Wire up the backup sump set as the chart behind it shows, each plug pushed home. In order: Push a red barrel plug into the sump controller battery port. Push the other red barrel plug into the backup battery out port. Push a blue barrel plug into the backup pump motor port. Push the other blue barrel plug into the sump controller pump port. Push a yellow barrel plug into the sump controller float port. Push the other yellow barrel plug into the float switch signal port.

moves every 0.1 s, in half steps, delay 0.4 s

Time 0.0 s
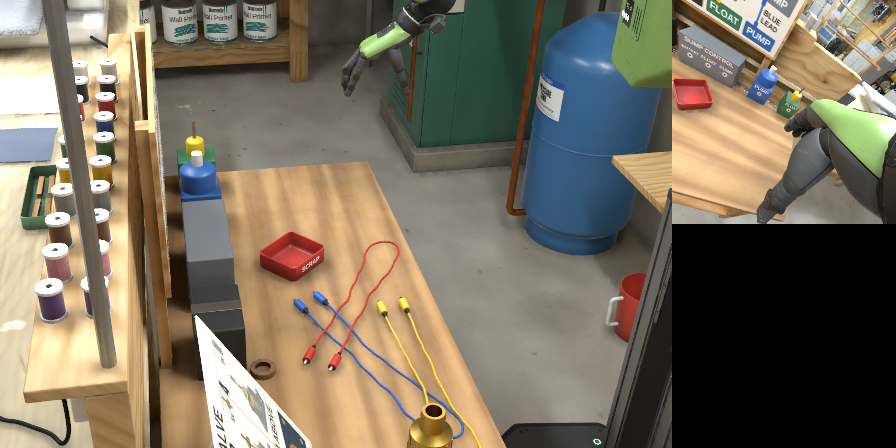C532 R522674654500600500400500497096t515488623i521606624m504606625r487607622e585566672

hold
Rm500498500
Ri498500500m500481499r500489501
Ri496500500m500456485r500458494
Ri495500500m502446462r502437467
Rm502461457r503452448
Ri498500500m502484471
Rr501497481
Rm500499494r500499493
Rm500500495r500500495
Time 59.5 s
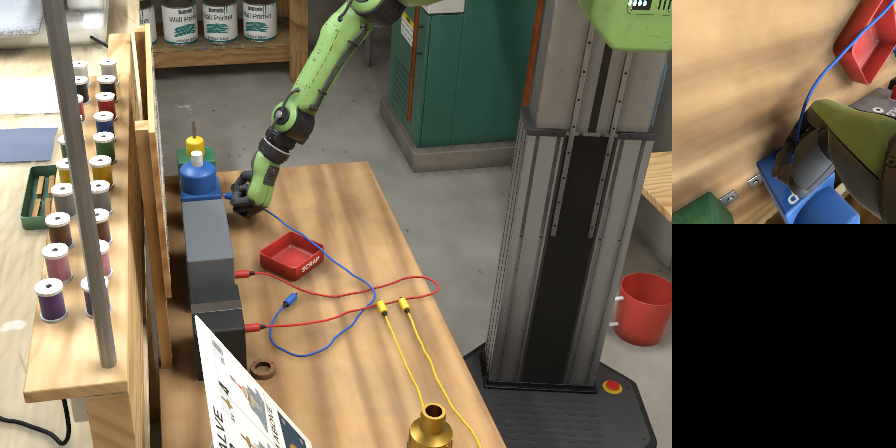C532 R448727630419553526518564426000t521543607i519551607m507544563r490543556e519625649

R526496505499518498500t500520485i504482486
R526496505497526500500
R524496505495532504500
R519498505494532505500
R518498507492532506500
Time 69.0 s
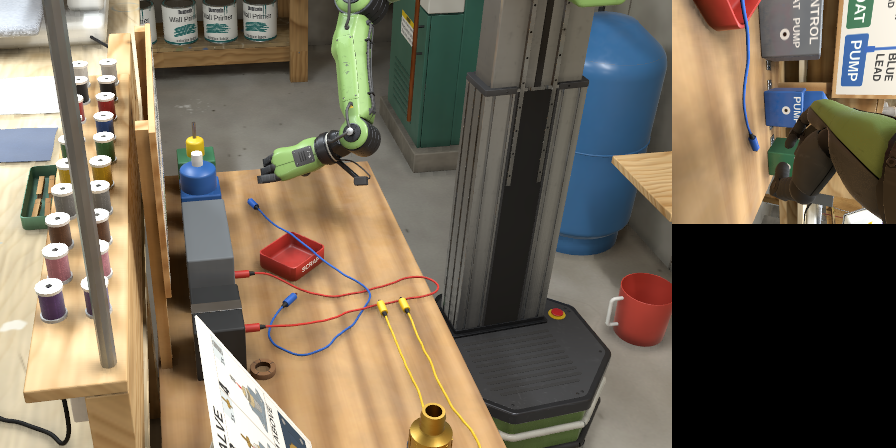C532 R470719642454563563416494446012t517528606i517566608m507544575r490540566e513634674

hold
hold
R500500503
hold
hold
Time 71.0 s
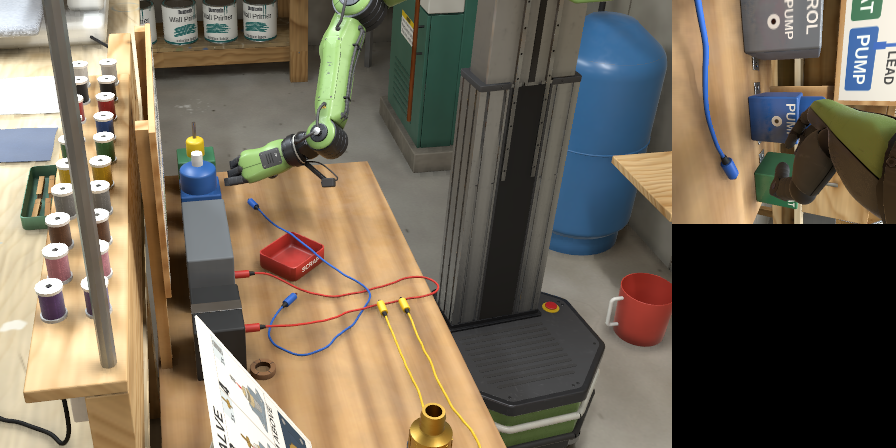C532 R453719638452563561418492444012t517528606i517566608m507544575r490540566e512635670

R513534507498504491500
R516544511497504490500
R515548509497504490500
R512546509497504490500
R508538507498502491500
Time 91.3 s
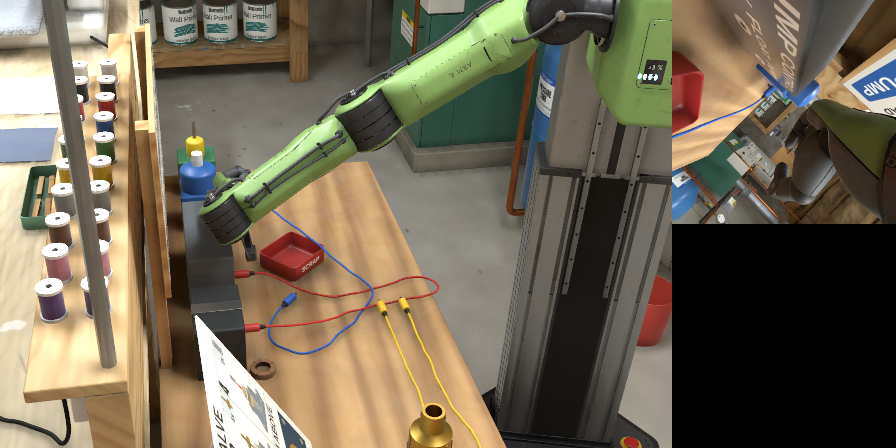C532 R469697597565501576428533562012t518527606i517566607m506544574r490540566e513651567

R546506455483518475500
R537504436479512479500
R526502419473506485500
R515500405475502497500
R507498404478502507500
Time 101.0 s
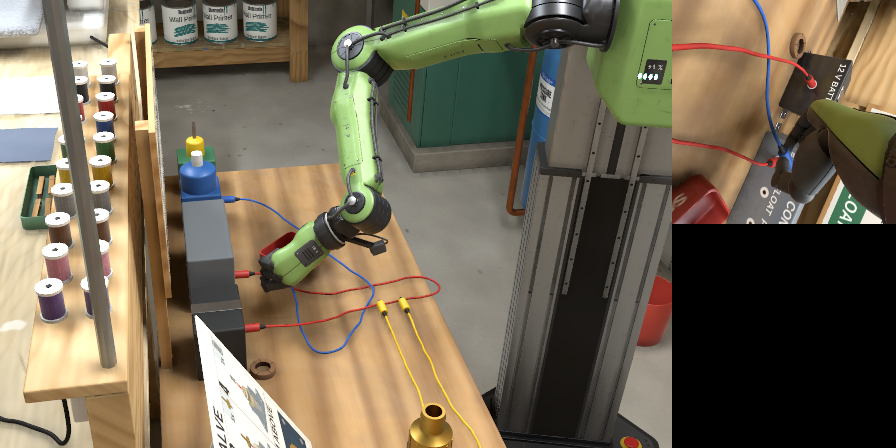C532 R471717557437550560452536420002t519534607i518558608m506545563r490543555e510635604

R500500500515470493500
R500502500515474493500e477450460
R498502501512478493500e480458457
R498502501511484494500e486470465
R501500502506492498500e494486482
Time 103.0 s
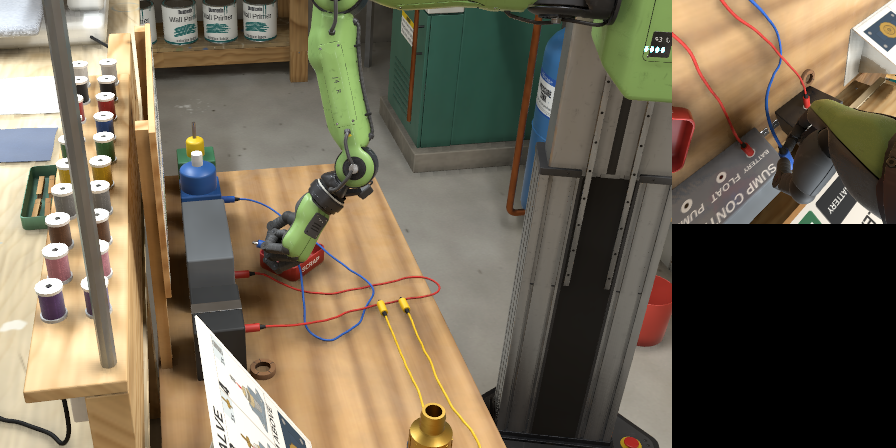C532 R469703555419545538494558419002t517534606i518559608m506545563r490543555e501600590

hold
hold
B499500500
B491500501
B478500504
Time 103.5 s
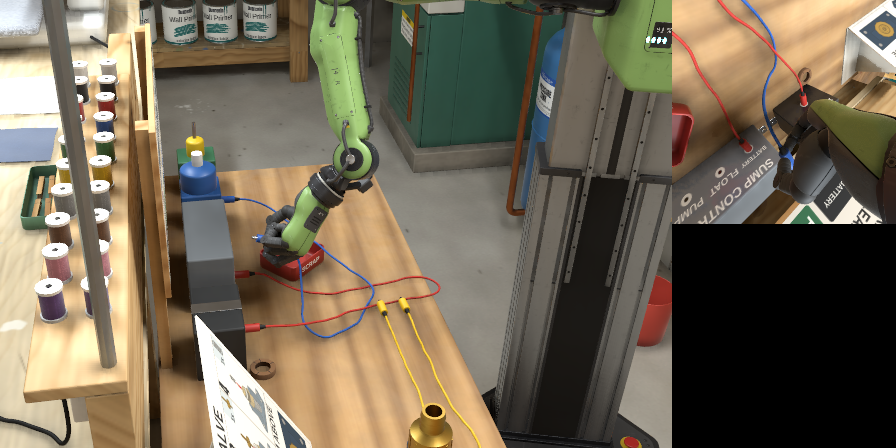C532 R469702556419545538494558418002t517534606i518559608m506545563r490543555e501601592

B463500506
B452500507
B444500508
B439499510
B439499511
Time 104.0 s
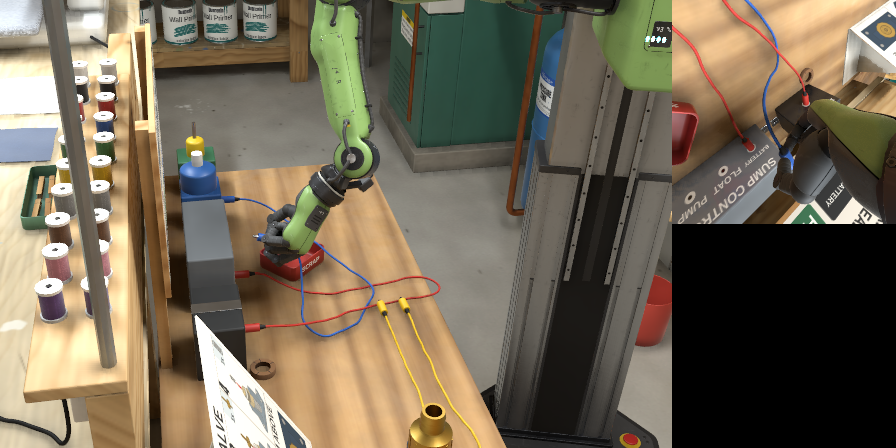C532 R470703559419545538494558419002t517534606i518559608m506545563r490543555e502601599

B445499509
B454500506
B465500504
B478500503
hold
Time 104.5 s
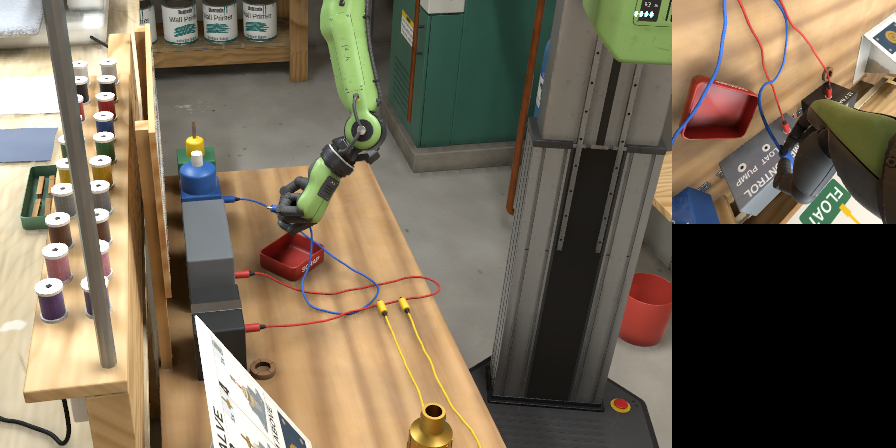C532 R476702588418545534497557418002t517534606i518559608m506545563r490543555e506601625

hold
hold
hold
hold
hold
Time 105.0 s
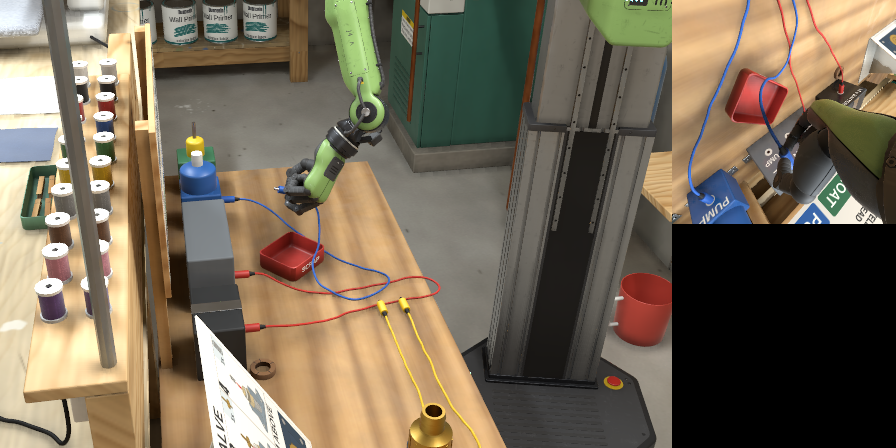C532 R477702597417545534498557418002t517534606i518559608m506545563r490543555e507601634

hold
hold
R494510495498498494500
R484522492494496489500
R471534489490494487500
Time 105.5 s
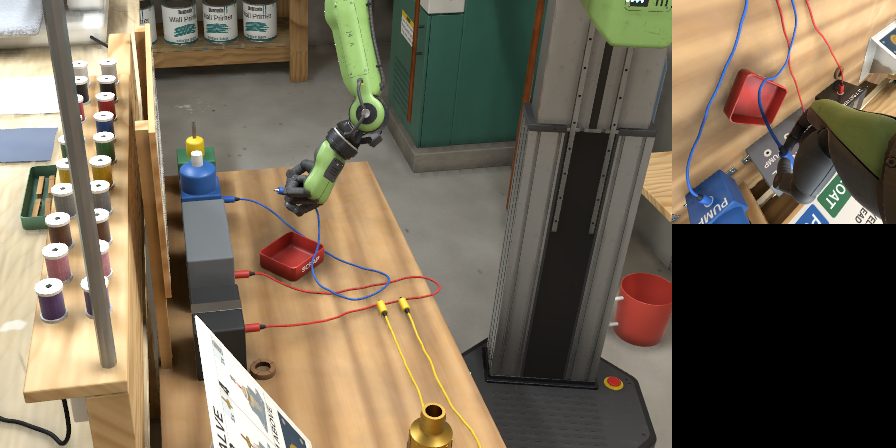C532 R477702596417545534498557418002t517535606i518559608m506545563r490543555e507601634

R463540485488490484500t502511495i502488493
R460540480485488484500t502513493i503486491
R460534480485488487500t503516491i504484489
R462530484485488491500t503518490i504482488
R466524488486490495500t503520488i504481486
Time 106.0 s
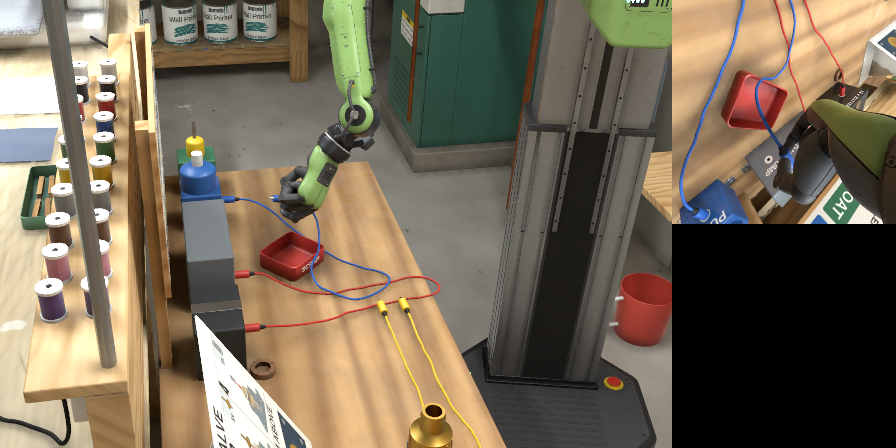C532 R473708594420553529505554416002t517535606i518559608m506545563r490543555e509608641

R471516492489494499500t503522486i505479484
R477510493493496500500t503520488i504480486
R486506495496498501500t502516491i503484489m500501499r500501499
R496502498t502511494i502488492m500501498
Rt502510495i502489493m500500499
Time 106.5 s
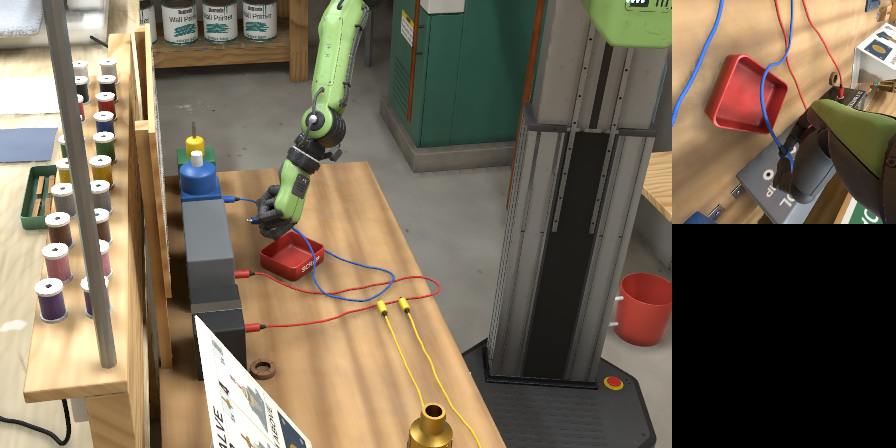C532 R463716590424563514518542411002t517535606i519558608m506545563r490543555e514619646

hold
Rm500500501r500499501
hold
R500500500
R498504501494500495500
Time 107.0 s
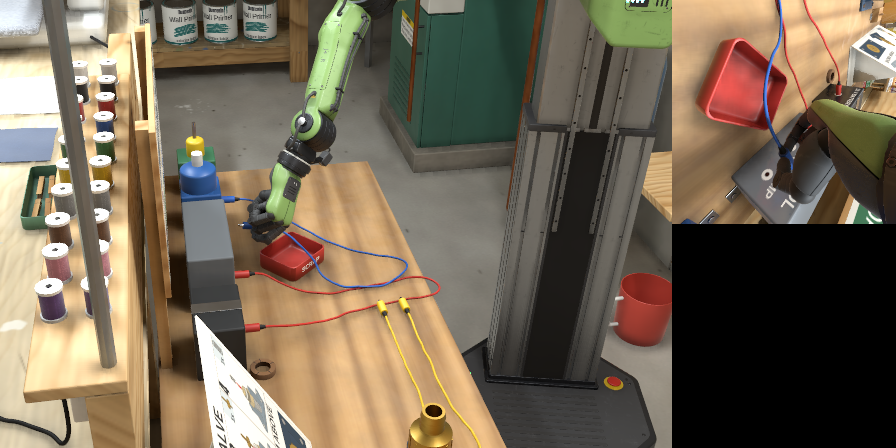C532 R461717589423563512519540410002t518534606i518558608m506545561r490544555e515621646

R498510504489502489500
R499512506485502484500
R499512506484504482500
R500512507483504481500
R502512509483502481500
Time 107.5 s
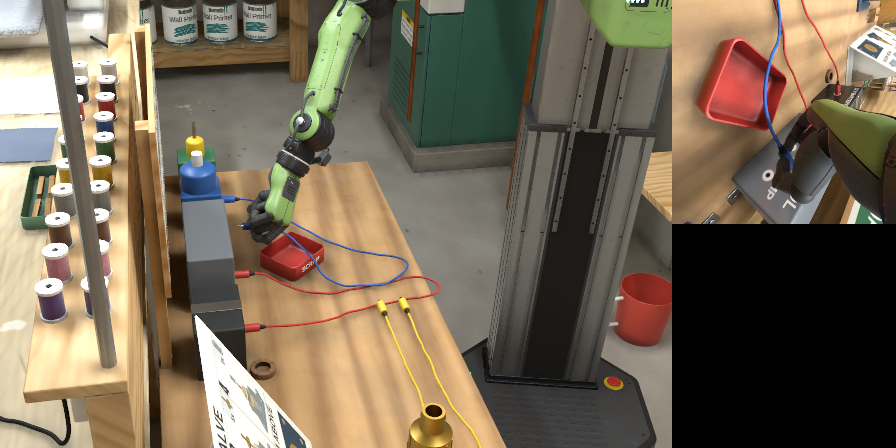C532 R460719590427568509520534408002t518534606i519558608m506545562r490543556e515621647

R494518512483500488500
R488524514482500493500
R485522509482500496500
R484512505483500498500
R483506501486500498500
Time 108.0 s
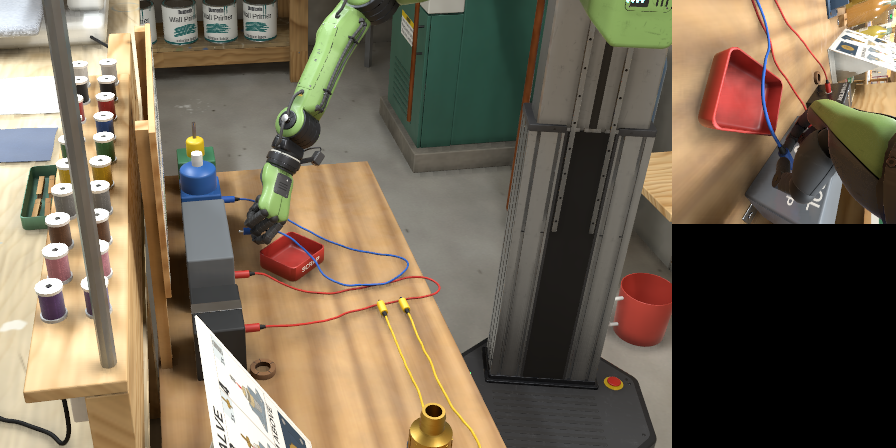C532 R460723591438578500522518404002t518534606i519558608m506545562r490543556e517625648

R484502499487500500500
R489500499490500500500
R490498500493502500500
R490498500497500502500
R492498499501500504500
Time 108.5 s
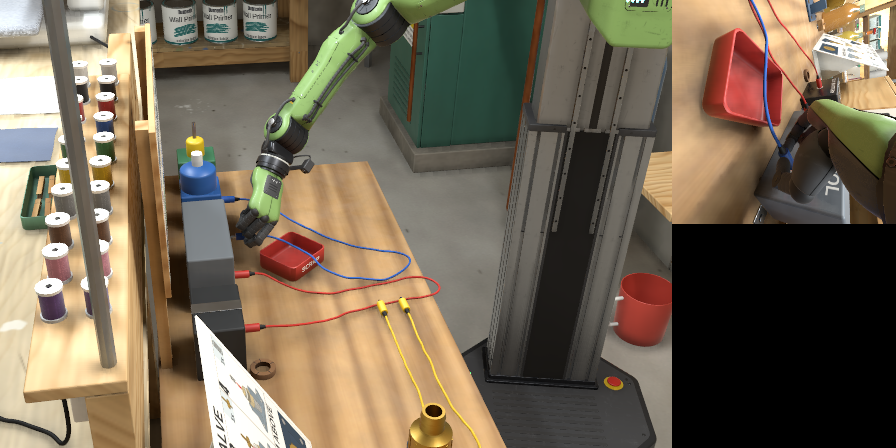C532 R456726592440579488523503403002t518534606i519558608m506545562r490543556e522634645

R494498499501500504500t500512494i502487492
Rt501515492i503486491
Rt501517490i501484489
Rt501519489i500483488
Rt502521487i504480486
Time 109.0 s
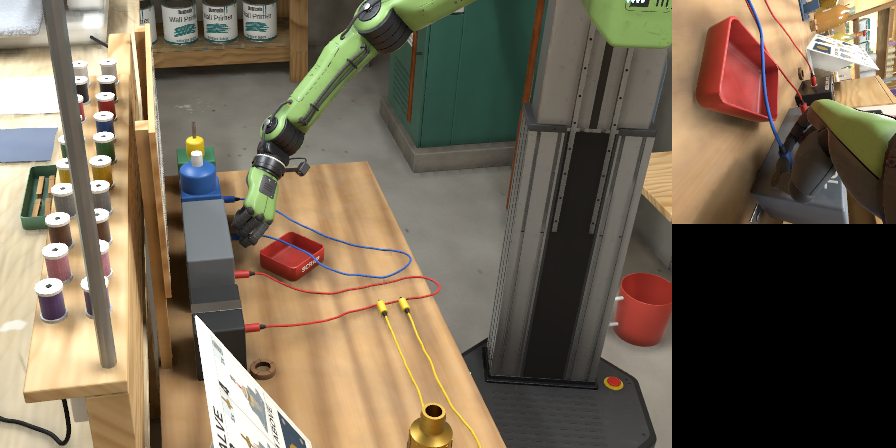C532 R454726592439578486523501403002t519534606i521558608m506545562r490543556e522636644

Rt502522486i505480485
hold
R494496499502500503500
R494496499504500505500
R492496499505500506500
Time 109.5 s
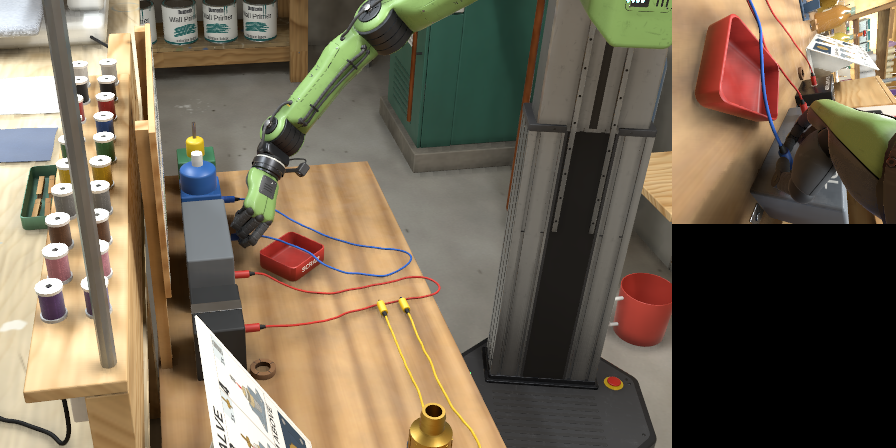C532 R454726592439578486523500403002t518534606i519558608m506545562r490543556e522636644

R490496500506500508500
R488496501508500507500
R490496503508500507500
R488496504
R487496503502500503500
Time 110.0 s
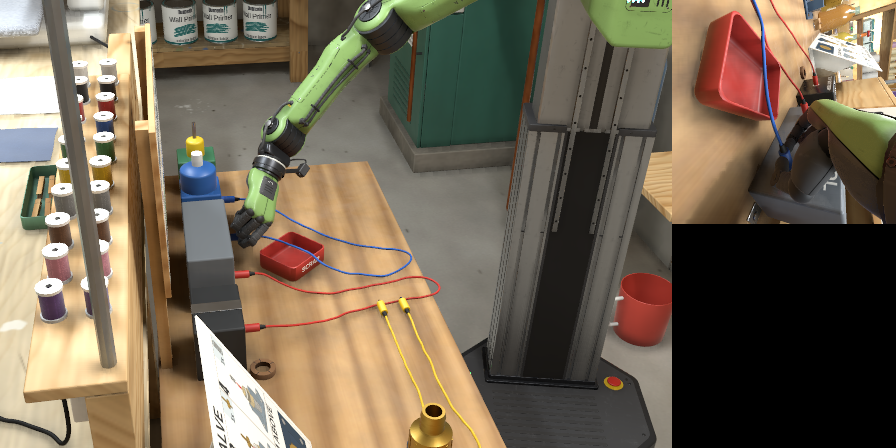C532 R454726591436576488523504403002t520534606i518558607m506545562r490543556e522636643

R485496504500502503500
R484496505
R484496505500502503500
R484498505498502501500
Rt496520487
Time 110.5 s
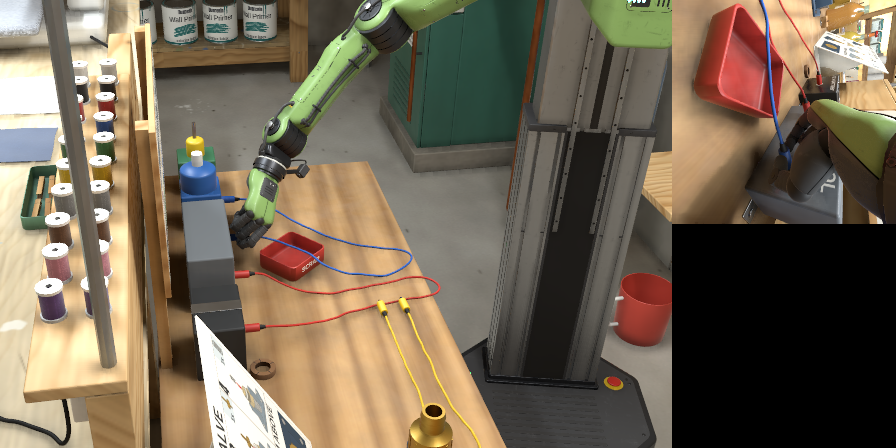C532 R453726591434574489523507403002t522535606i518558607m506545562r490543556e522636643

R486496505t497520487i504480487
R486496505501500502500
hold
hold
hold
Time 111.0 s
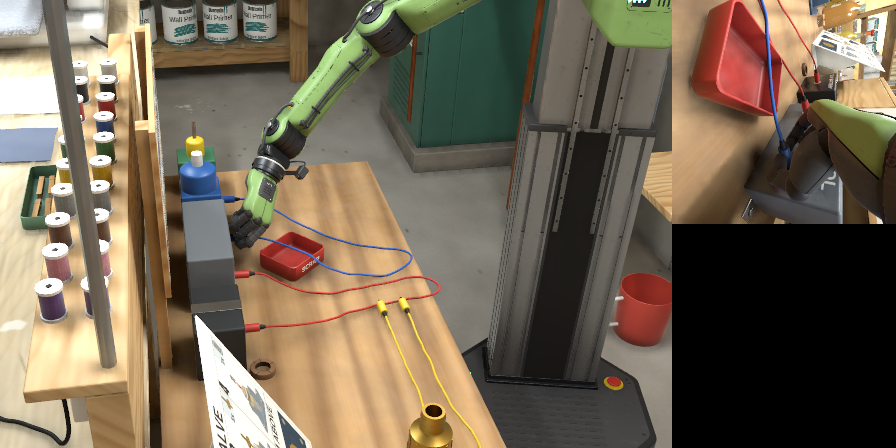C532 R452726591434574489522505403001t524536605i518558607m506545562r490543556e523637642

R486496508
R483496508498502501500
R482496509
R483496508498502501500
hold
R485496507
hold
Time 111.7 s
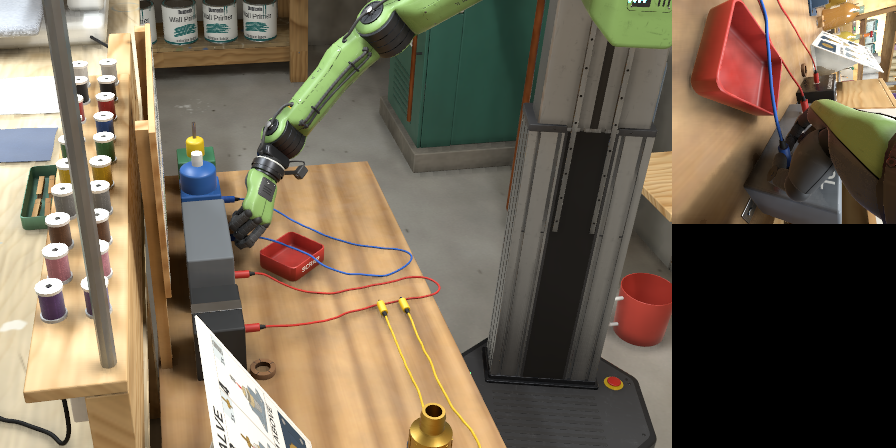C532 R452726591434574487523504403000t524537605i519559607m506545562r490543556e523638642

hold
R494498505506500501500
R501498504509500498500t498515492i502483491
R502500503t499505497i501494497
R501500504t501499500i500500499
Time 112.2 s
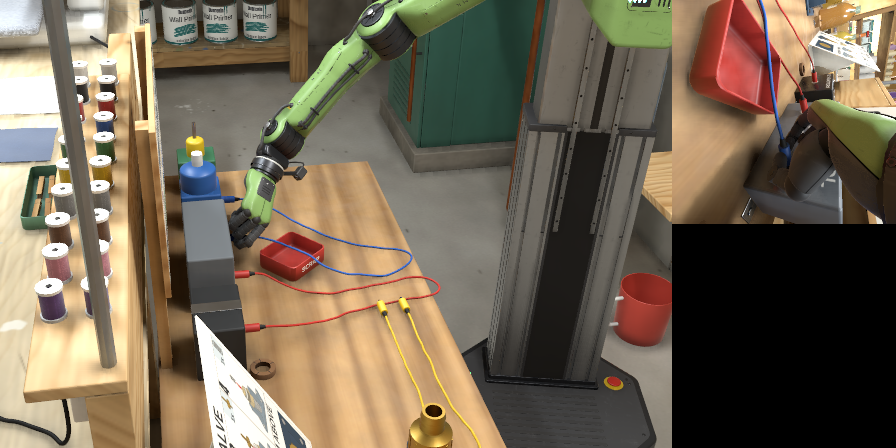C532 R452726591434574486523503403000t524537605i519559607m506545562r490543556e523638641

Rt501498500i500502499
Rt501497501i500503500
Rt500497501
Rt500498500i499501500
hold
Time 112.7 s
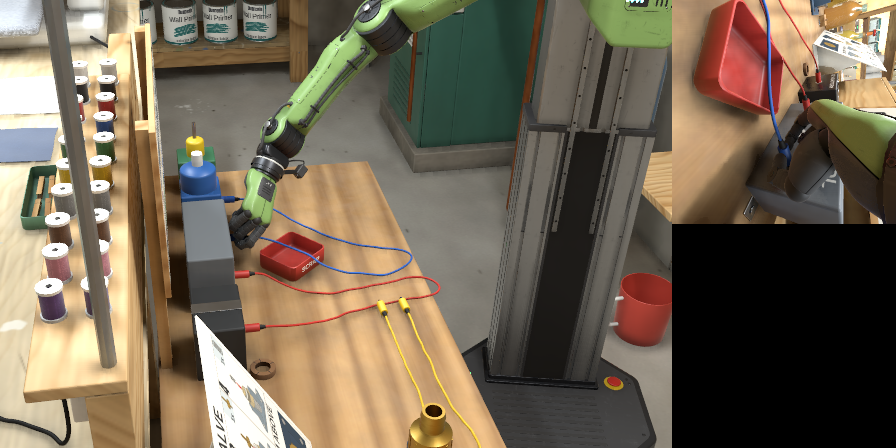C532 R452726592434574489523506403003t524535605i519561607m506545562r490543556e522636643

R502498499t498500499m500499502r500499502
Rt496499500m500499506r500499505
R502500499501500502500t495499501i499501500r500499505
R504502499508500504500t496499501m500500506r500499506
R507502500516500508500t497499501m500500506r500499505
R510500500520500510500m500499505r500499504
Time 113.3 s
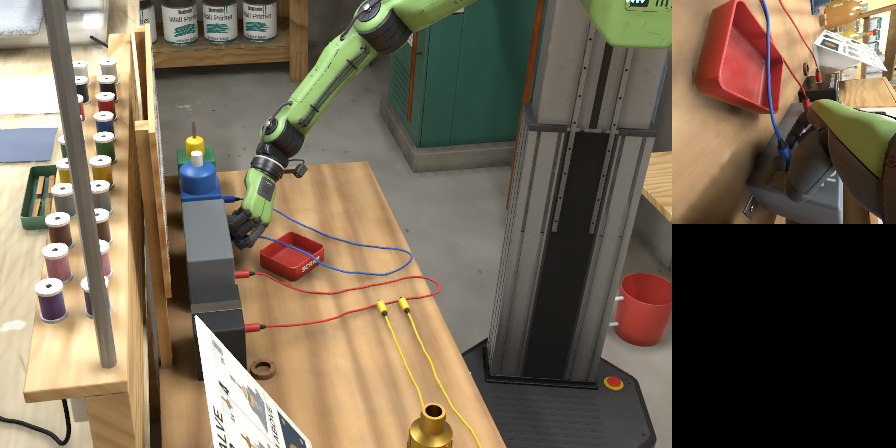C532 R452726592434575489523506403006t523532605i519562607m506545564r490542557e522636643

R513500500517500509500m500500502
R511500501512500506500m500500501
Rm500500501r500500501
hold
hold
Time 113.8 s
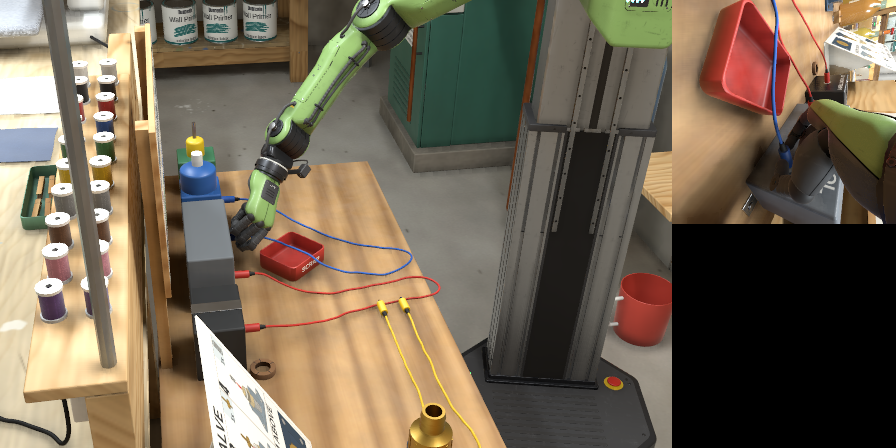C532 R454726592429571498522520404008t518531606i518564607m506544573r490540565e521633645

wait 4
Rt500505500i501495500
hold
Ri501495500
Rt500501498i500497498
Rt501510494i502489494m500500498r500500497
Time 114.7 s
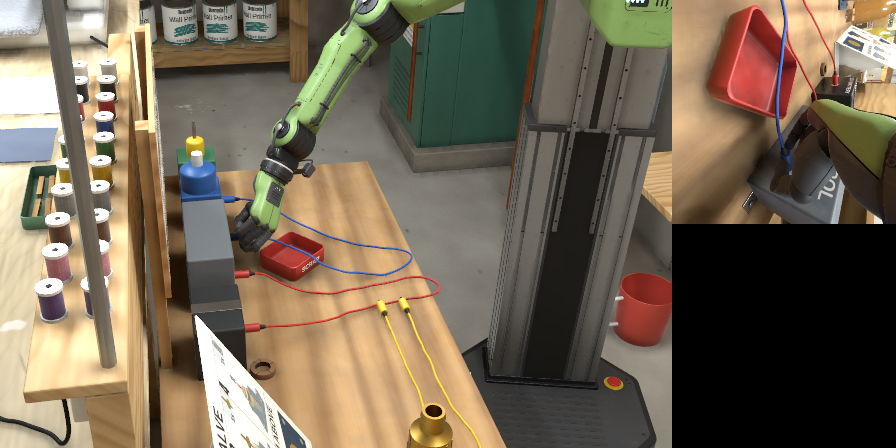C532 R454726592429570500522522405006t518532606i518562608m506543574r490540566e521633646

Rt502518489i503483489m500500497
Rt503520487i504482487m500500497r500500497
Rt502522486i503480487m500500497r500500497
Rm500500497
Ri504480487m500500497r500500497
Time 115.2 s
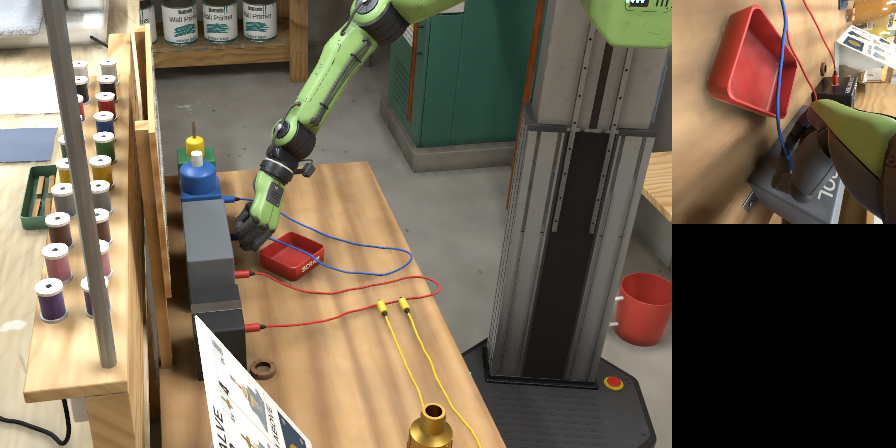C532 R454726592429570500522522405002t518534606i519559607m506544572r490540564e521633646

Rm500500497r500501497
R497498500502500503500
R496496501506500505500m500500497r500501497
R496496501508500507500
hold
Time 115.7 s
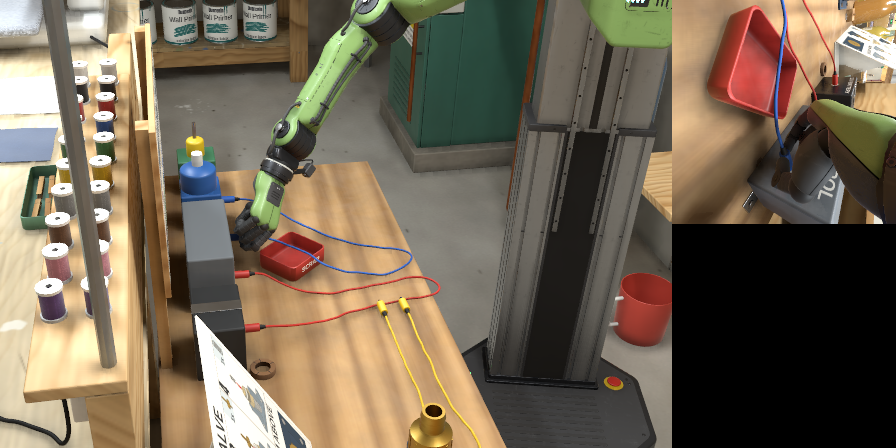C532 R454726592429570500522522405002t518534607i518559608m507544567r490541559e521633646

Rm500501498r500501499
hold
hold
hold
hold
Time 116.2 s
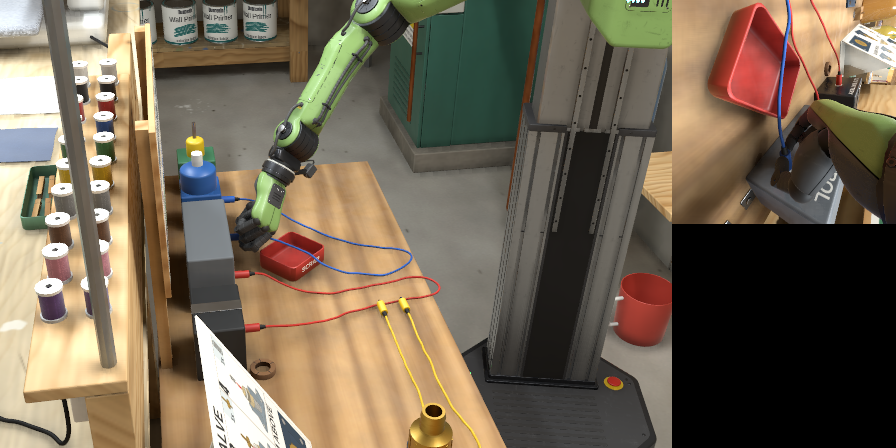C532 R454726592426568502521526406001t519535607i518558607m507544564r490542556e521633646

hold
R495498504504498505500
R494498505508496507500
R491498505
R490498503502500503500
R488498504
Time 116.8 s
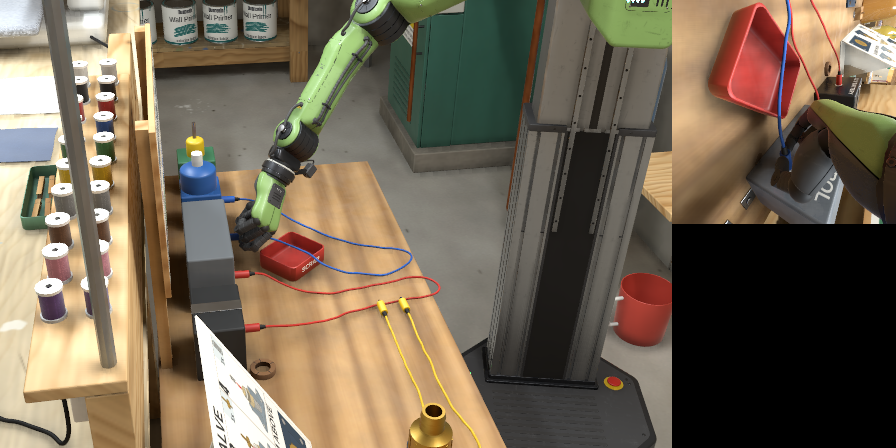C532 R454725592426567503521527406002t519535607i518558607m507545563r490543556e521633646

R485498504498500501500
R485498504
R484496505
R484496505498500501500
R484498505
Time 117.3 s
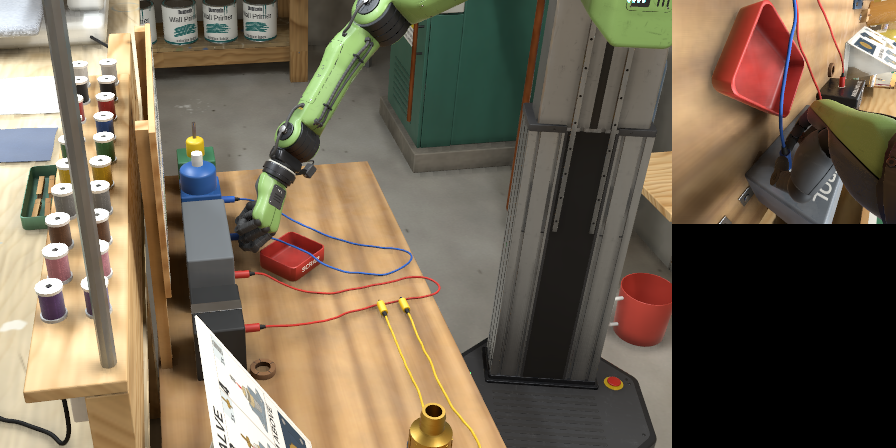C532 R454725592424565502522529407002t520535606i518558607m507545563r490543556e521633646

R486498505498502501500
R486496505497502500500
hold
hold
R494498502t498516490i503484491
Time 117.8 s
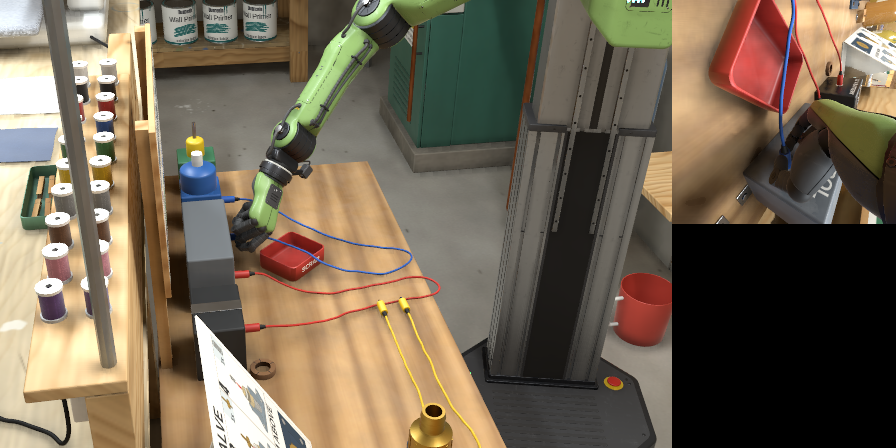C532 R452725592424565501523527406001t521535606i518559607m507545563r490543556e521634645

R502500499503500500500t499506497i501494497
R503500500502500499500t500499500i500501500
Rt500498500i499502500
Rt500497500i499503500
Rt500496500i499504500
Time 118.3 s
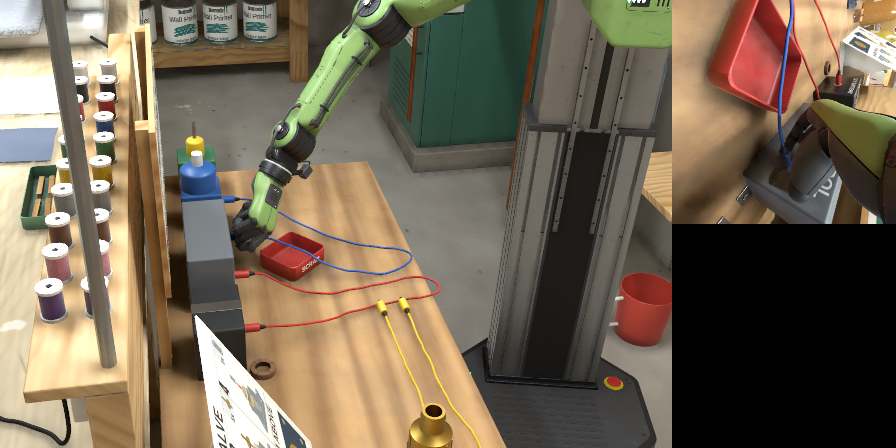C532 R452725592424566501523527406002t521535606i519558607m507545563r490543556e521634645

Rt498494501i499505500m500499505r500498504
Rt497496500m500498507r500497506
R503498500t497501500i500500501m500499507r500498507
R511488501505502496500i500499500m500500506r500500506
R524480505507506492500t499502500
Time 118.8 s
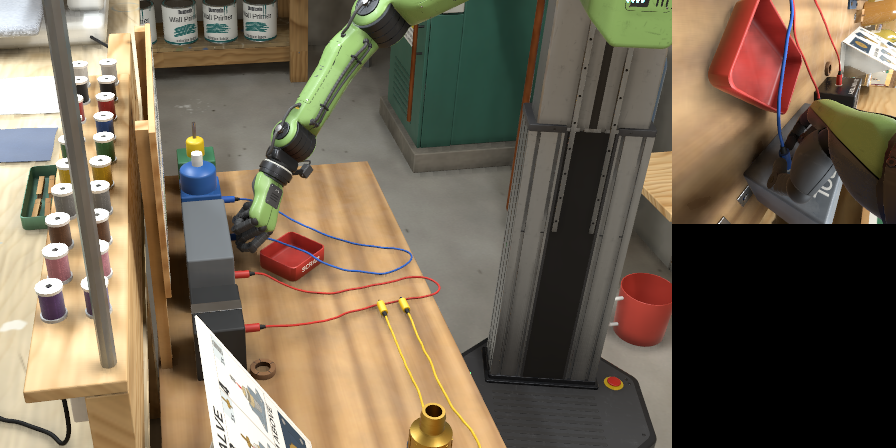C532 R452725592425566501523527406010t521529606i518564607m507544564r490542557e521633645

R535476509510516490500m500501503
R542478515510526490500r500500501
R545482519508534494500
R541486521506538498500
R540490522503538500500
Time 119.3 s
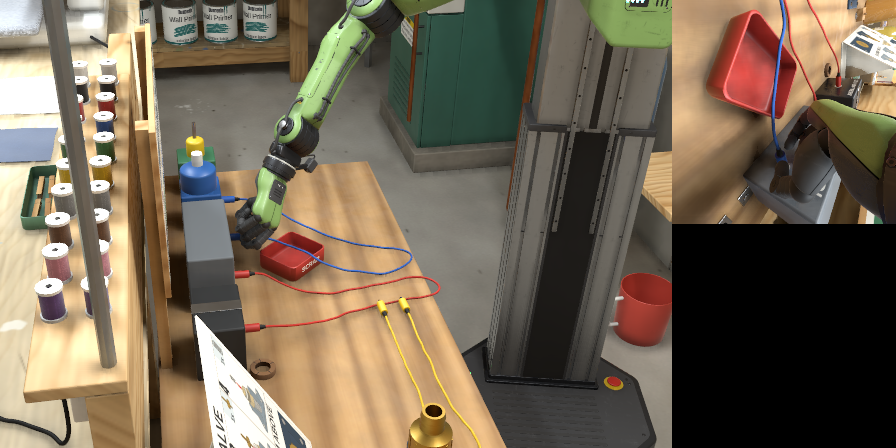C532 R457722593428569508519530407009t518530606i518564608m507543573r490541565e518626647

R537492525498538501500
R535496526497538502500
R535498526495538504500
R535498526495538506500
R534498524495536506500
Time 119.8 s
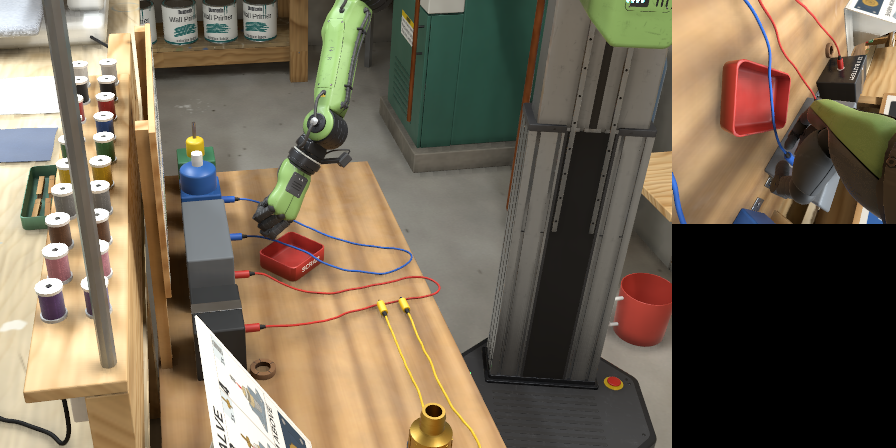C532 R468719600437570533488533406009t517530606i518564608m507544574r490540566e514617648

R531502524495536506500
R531504524495536506500
R531504524495538506500
R531504524496538508500
R530504522498536507500
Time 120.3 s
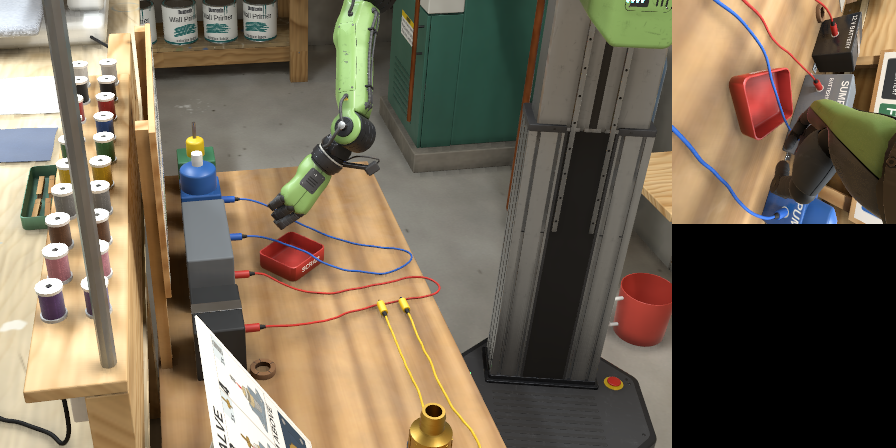C532 R477719607448570550455527415009t517530606i518564608m507544574r490540566e517621652

R528504524498536507500
R527504525499538508500
R528506524499538508500
R528506524499538508500
R528506524499536508500
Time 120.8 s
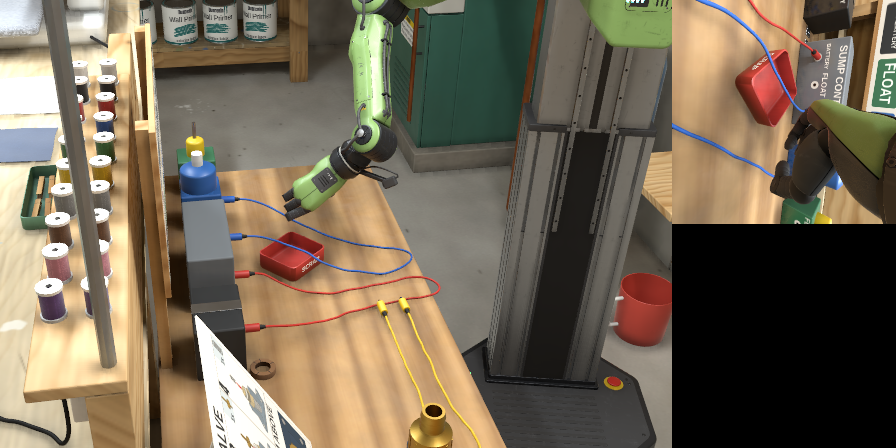C532 R485720614463569562428520434009t517530606i518564608m507544574r490540566e523630655

R528506524499536508500
R527506525500538510500
R527508525500538510500
R525508523501536512500
R527506525501536512500
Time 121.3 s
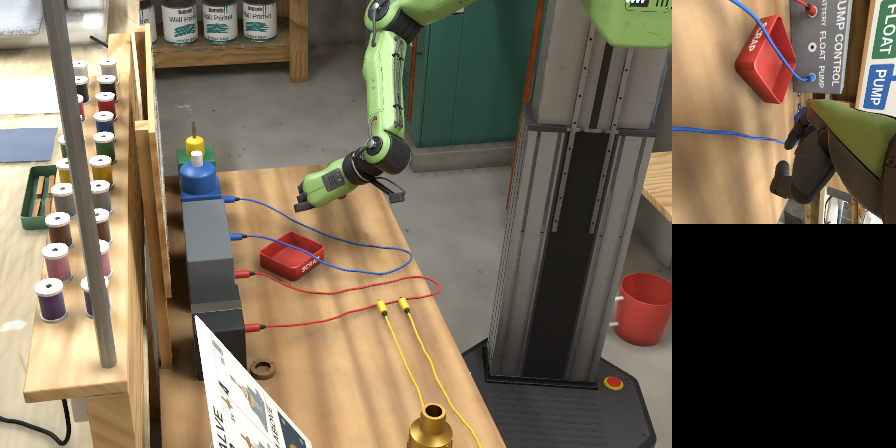C532 R493721621481568571408513463009t517530606i518564608m507544574r490540566e530639655

R528508524501536514500
R527508525501536514500
R527508525502534516500
R525508523504532515500
R523508523504528515500
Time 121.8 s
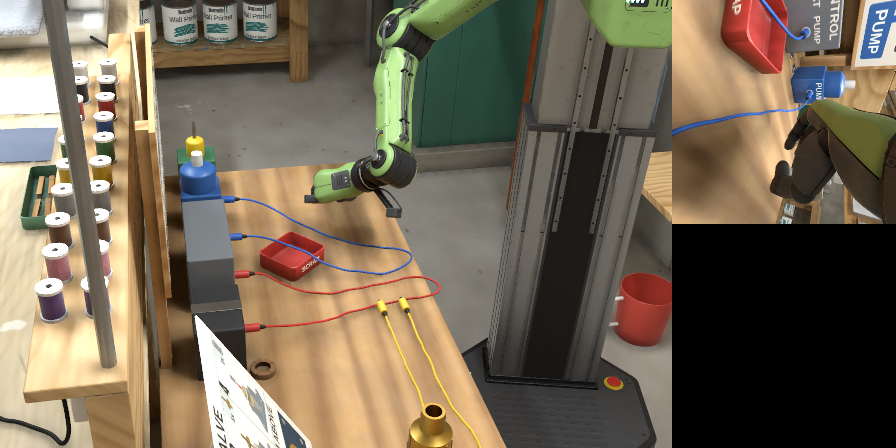C532 R501724628498567574400502496009t517530606i518564608m507544574r490540566e536647653

R519508518503524513500
R515506513503518510500
R508502507
hold
R500498500500500500500
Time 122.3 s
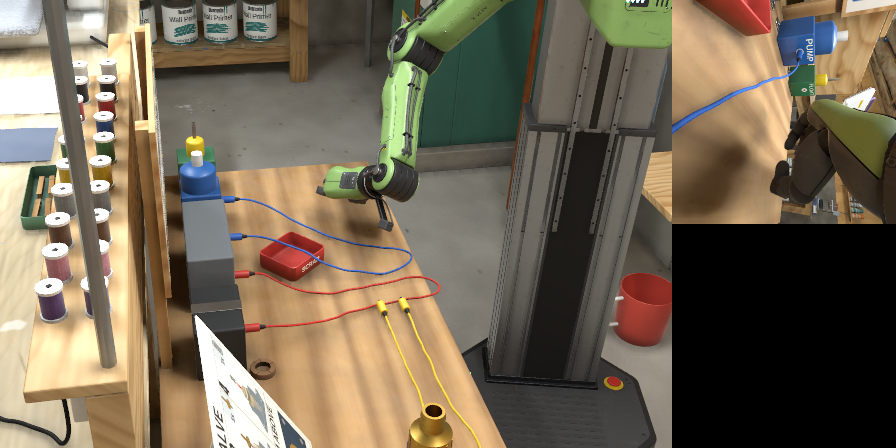C532 R508726634511566574404487525009t517530606i518564608m507544574r490540566e541653651

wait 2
R500490500e500490500
R500474500e500474500
R500464500e500464500
R500464500e500464500
R500476500e500476500
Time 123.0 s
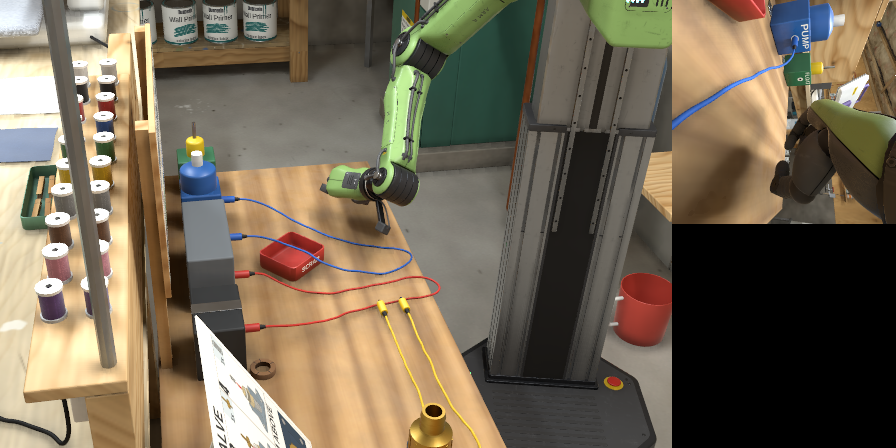C532 R509726635512566575405486527009t517530606i518564608m507544574r490540566e542653650

hold
hold
hold
hold
B501500499
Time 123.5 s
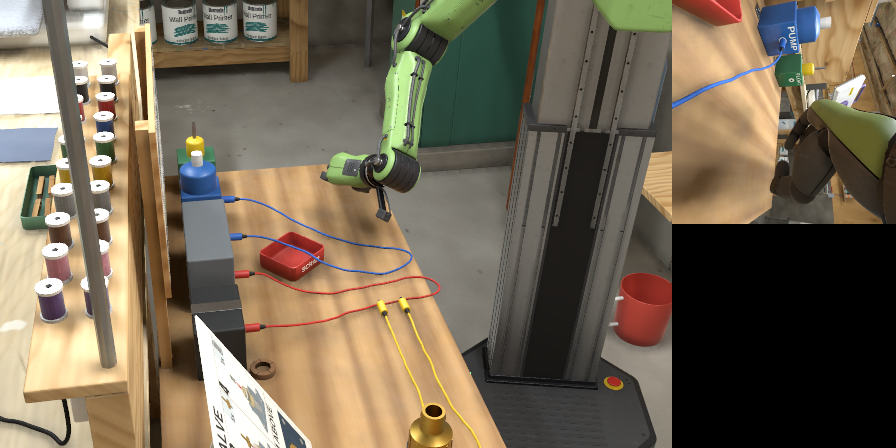C532 R509719635512566574405486527009t517530606i518564608m507544574r490540566e542646650

B506500489
R500500500 B514500471
B523499454
R499502498 B527499446
B526499449
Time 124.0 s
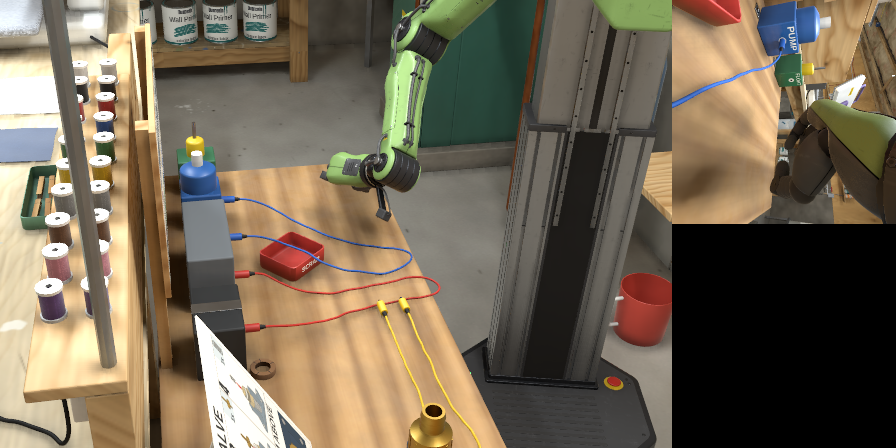C532 R509719635512566574405486528009t517530606i518564608m507544574r490540566e542646650

B519499462
B510500481
R501498502 B502500502
B499500518
R502498499 B499500530
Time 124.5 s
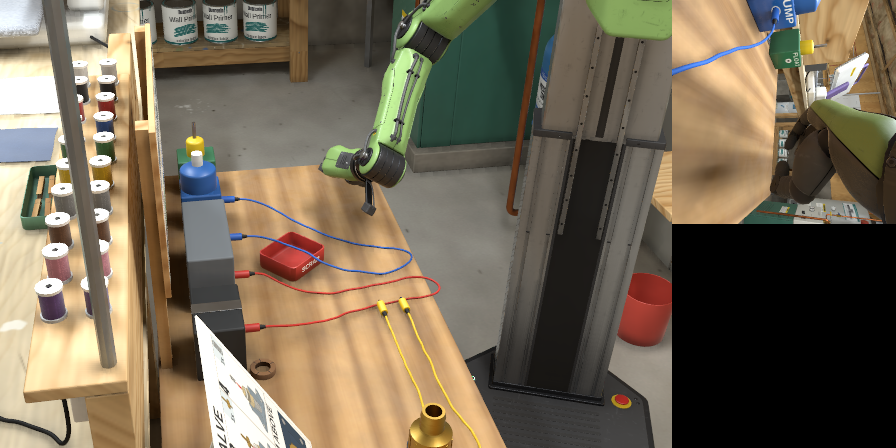C532 R508719643524565572411486543009t517530606i518564608m507544574r490540566e544646653

B500500541
R499498496 B500500550
B500500559
B500500567
B500500573
